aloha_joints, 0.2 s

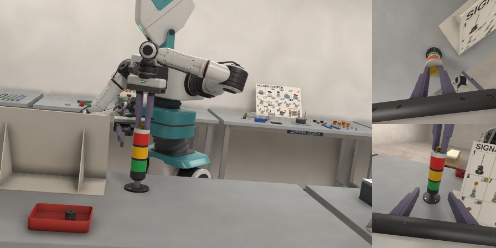R joints 32 22 -77 130 -2 -53 40, 343 152 136, 50 80 -34, 85 -53 0, 80. L joints 105 57 -87 111 -76 102 74, 412 262 233, 0 0 -100, 33 -94 0, 24. Torso joints 352. Base. Camera 1518 1425 514, -74 -65 -16, -67 74 11
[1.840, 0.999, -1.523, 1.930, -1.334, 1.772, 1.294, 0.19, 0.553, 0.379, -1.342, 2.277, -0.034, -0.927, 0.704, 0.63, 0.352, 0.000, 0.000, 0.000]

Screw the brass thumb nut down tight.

[1.825, 0.998, -1.504, 1.929, -1.338, 1.781, 0.890, 0.00, 0.554, 0.379, -1.341, 2.277, -0.034, -0.928, 0.704, 0.63, 0.352, 0.000, 0.000, 0.000]
